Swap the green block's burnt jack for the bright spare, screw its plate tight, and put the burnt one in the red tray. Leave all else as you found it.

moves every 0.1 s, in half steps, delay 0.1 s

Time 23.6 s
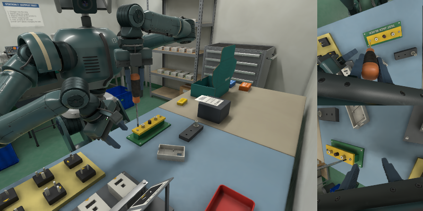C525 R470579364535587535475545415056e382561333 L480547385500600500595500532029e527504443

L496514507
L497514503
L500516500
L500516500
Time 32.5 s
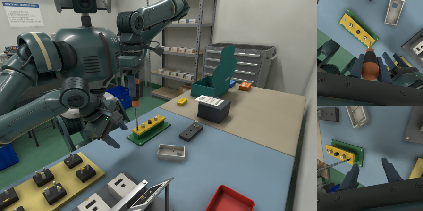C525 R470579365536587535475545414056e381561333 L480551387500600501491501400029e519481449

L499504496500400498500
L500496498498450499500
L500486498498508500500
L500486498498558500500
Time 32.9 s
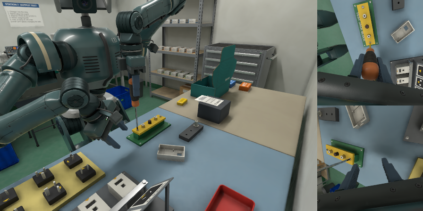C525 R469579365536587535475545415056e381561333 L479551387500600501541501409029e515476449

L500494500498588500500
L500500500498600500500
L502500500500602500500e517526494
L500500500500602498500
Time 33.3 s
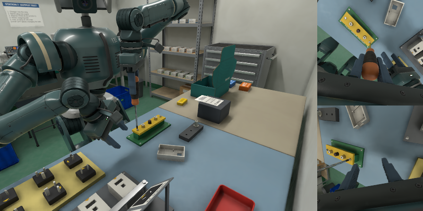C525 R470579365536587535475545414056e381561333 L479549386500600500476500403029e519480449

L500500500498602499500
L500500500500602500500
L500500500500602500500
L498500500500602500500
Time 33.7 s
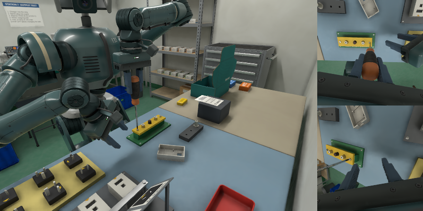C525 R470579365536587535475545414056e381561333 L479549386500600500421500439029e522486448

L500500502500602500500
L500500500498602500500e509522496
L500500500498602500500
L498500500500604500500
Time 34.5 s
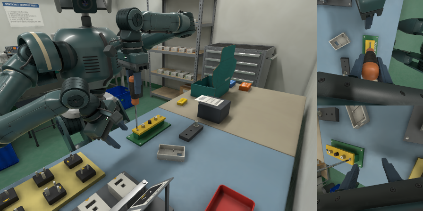C525 R470579365535587535475545414056e381561333 L479549386500600500444500583029e526498445

L500500500498602500500
L500502502498604500500
L500502502500604500500
L500500500500602500500e501514496
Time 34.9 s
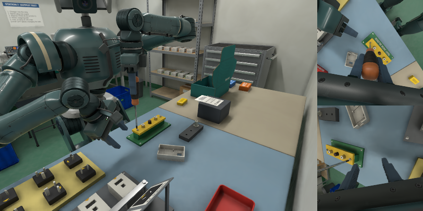C525 R470579365536587535475545415056e381561333 L479549386500600500518500598029e527502444

L500500500500602500500
L502500501500602500500
L502500501500598500500
L500502500500574500500
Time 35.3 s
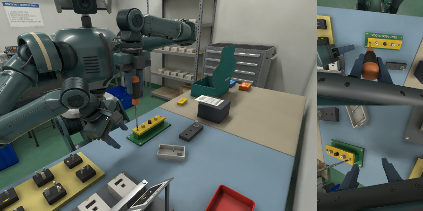C525 R470579365536587535475545415056e382561333 L479549387500600500575500566029e528506443

L500504500500546500500
L500510500500522500500
L500514500
L500510500
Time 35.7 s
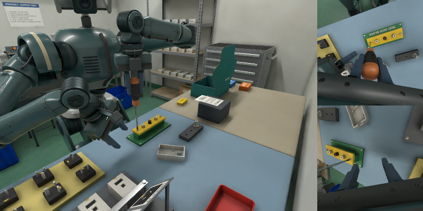C525 R470579365536587535475545414056e382561333 L479551386500600500595500532029e528509442

hold
hold
L500506500500454500500
L500506500502408500500
L500506500502390500500e499480506
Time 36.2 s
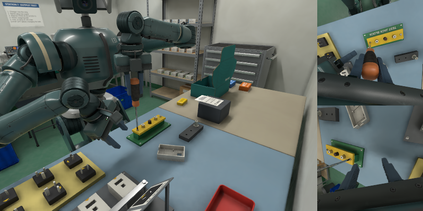C525 R470579365536587535475545414056e382561333 L479551386500600500594500535029e528509442

L498506500500390500500
L498506500500390500500
L500506498500388502500
L500506498500390502500
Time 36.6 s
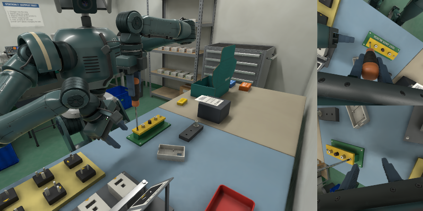C525 R470579365536587535475545414056e382561333 L479551387501600500531500595029e528504443

L498506499500390500500
L498506499500388500500
L500506498500388500500
L500506498499388502500e496474509
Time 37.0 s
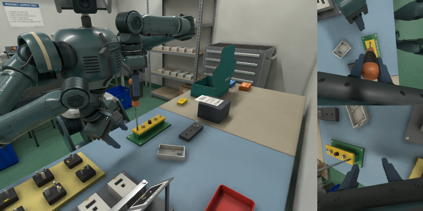C525 R470579365536587535475545414056e382561333 L479551387501600501452500588029e527500444

L500506498498390500500
L499506496498390500500
L499506496498388500500
L499506496498388500500
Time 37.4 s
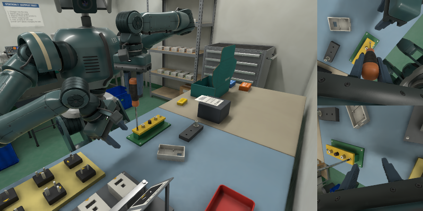C525 R470579365536587535475545414056e381561333 L479551387501600501403500526029e525495445

L499506496498388500500
L499506496498390500500
L501506498498390500500
L500506498498388500500
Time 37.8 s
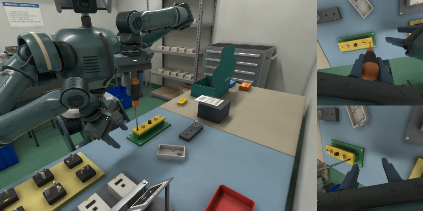C525 R470579365536587535475545414056e381561333 L479551387500600501415501447029e523490446

L500504498498388499500
L499504496500390498500
L501504496500390500500e479464507
L501504498498388500500
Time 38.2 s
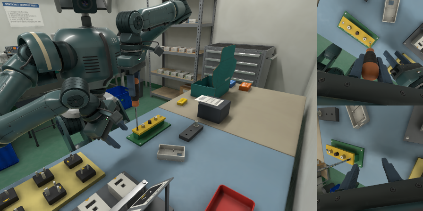C525 R470579365536587535475545414056e381561333 L479551387500600501480501402029e520484448

L500504498498398499500
L500494498498450499500
L500486498498508500500
L500486498498558500500
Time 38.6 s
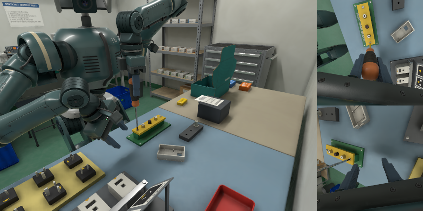C525 R470579365536587535475545414056e381561334 L479551387500600501541501409029e516478449

L500494500500588500500
L500500500500600500500
L500500500498602500500
L500500500498602500500
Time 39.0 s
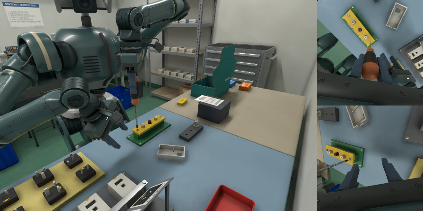C525 R470579364536587535475545415056e381561333 L479549386500600501486501401029e520482448

L500500500500602500500
L500500500500602500500
L500500500498602500500
L500500500498604500500e509522496
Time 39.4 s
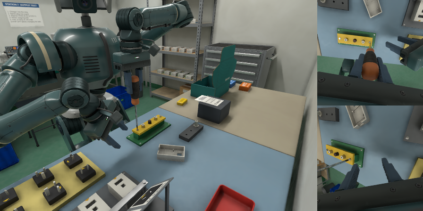C525 R470579364536587535475545414056e381561333 L479549386500600501421500439029e523489447

L500500500498604500500
L500500500500602498500
L500500500500602498500
L498500500500604500500
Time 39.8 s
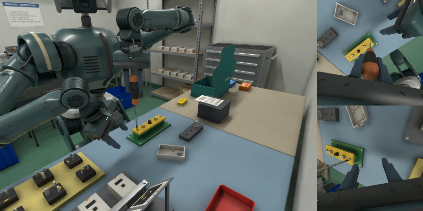C525 R470579365535587535475545415056e381561333 L479549386500600500401500511029e525494446

L499500502500604500500
L500500502498602500500
L500500500498602500500e503514497
L500502500500602500500
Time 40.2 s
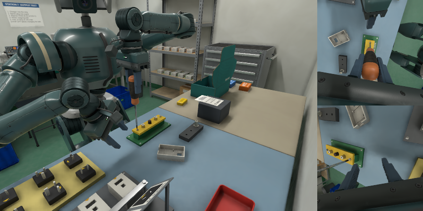C525 R470579365536587535475545414056e381561333 L479549386500600500430500571029e527499444

L500500500500602500500
L500500500500602500500
L500500502500602500500
L500502502500604500500
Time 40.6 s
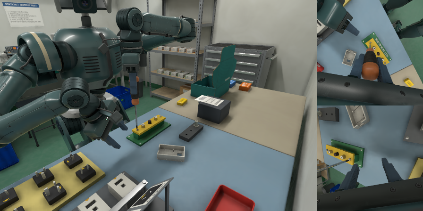C525 R470579365536587535475545415056e381561333 L479549386500600500498500600029e527503443

L500500500500604500500
L500500500500602500500
L502500500500596500500e502510500
L500504500500574500500
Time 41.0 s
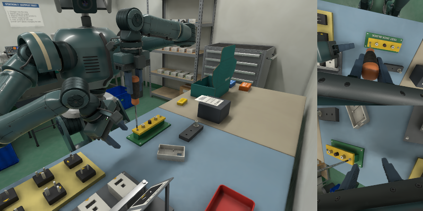C525 R470579365536587535475545415056e381561333 L479549386500600500575500566029e528508442

L500506500500546500500
L500510500500522500500
L500512502
L500508502
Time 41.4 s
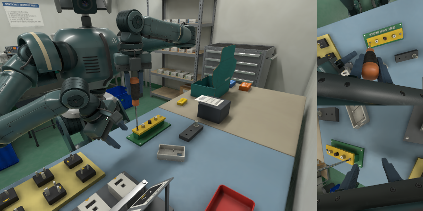C525 R470579365536587535475545415056e382561333 L479551386500600500595500532029e528509442

hold
hold
L500506500502454500500
L500506500502410500500
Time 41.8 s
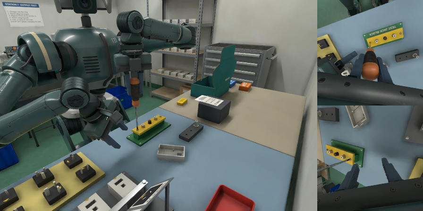C525 R470579365536587535475545414056e382561333 L479551387500600500595500532029e528510442

L500506500502392500500
L500506500500388500500
L500506500500390502500
L500506498500390502500
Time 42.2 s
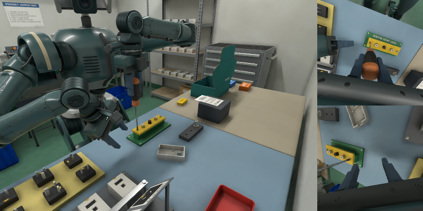C525 R470579365536587535475545414056e382561333 L479551387501600500550500587029e528507443

L498506499500388500500
L498506499500388500500
L500506498500390502500e498478507
L500506498500390502500
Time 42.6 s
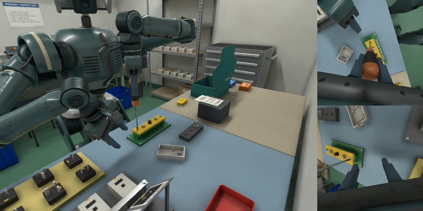C525 R470579365536587535475545414056e382561333 L479551387501600500471500596029e527503443

L500506498498388500500
L499506496498388500500
L499506496498390500500
L499506496498390500500
